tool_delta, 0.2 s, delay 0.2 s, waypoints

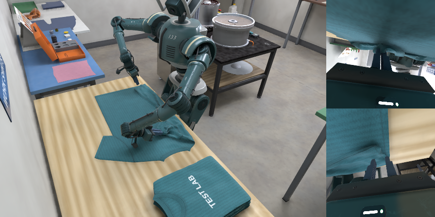R -166 887 1441, 27 95 15, -49 0 87, 26. L 1 917 967, 77 48 43, -49 -1 87, 5. Base. Camera 1751, 1 61 79, 100 -2 0

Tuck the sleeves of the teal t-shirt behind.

R500499500501500500500 L506491493500501500501 B500500500
